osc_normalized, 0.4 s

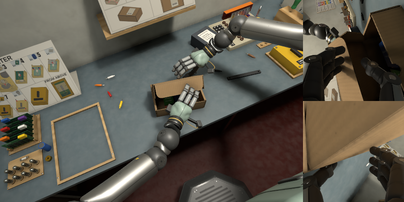R 646 -29 97, 1 82 -57, -8 57 82, 65, tips 0 -43 145, 23 40 147, 0 40 147, -23 41 147. L 517 9 133, 68 -71 -19, 11 35 -93, 33, tips 0 24 145, 23 -25 147, 0 -26 146, -23 -31 147. Base. Camera 179 243 763, 51 -11 -85, -38 -92 -11

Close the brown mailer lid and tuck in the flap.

[-0.014, -0.003, 0.000, 0.008, -0.058, 0.047, -0.03, 0.000, 0.006, -0.002, 0.000, 0.000, 0.000, 0.000, 0.000, 0.000, 0.000, 0.000, 0.000, -0.067, -0.020, -0.014, 0.114, 0.555, 0.198, 0.29, 0.000, 0.062, 0.000, 0.000, -0.068, 0.001, 0.000, -0.049, 0.006, 0.000, -0.051, 0.001, 0.000, 0.000, 0.000]
